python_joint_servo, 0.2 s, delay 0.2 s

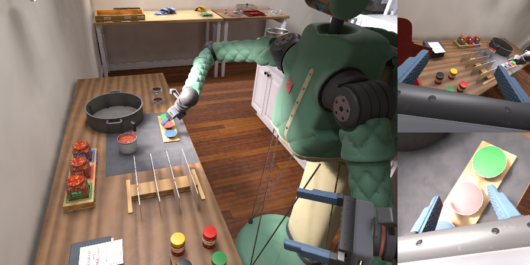R joints 58 64 -81 135 -149 101 112, 597 -348 57, 45 -43 -79, -69 -72 0, 76. L joints -5 29 65 136 -75 89 -15, 415 546 359, 79 -59 -18, -57 -81 14, 110. Torso joints 716. Base. Camera 671 856 784, -16 -82 -56, -98 17 2
right.servo_j([1.013, 1.125, -1.417, 2.350, -2.603, 1.754, 1.960])
right.gripper.move(0.076)
left.servo_j([-0.093, 0.509, 1.128, 2.371, -1.310, 1.547, -0.259])
left.gripper.move(0.110)
torso.move(0.716)
base.move(0.000, 0.000, 0.000)

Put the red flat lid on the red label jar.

right.servo_j([0.990, 1.124, -1.428, 2.325, -2.632, 1.725, 1.960])
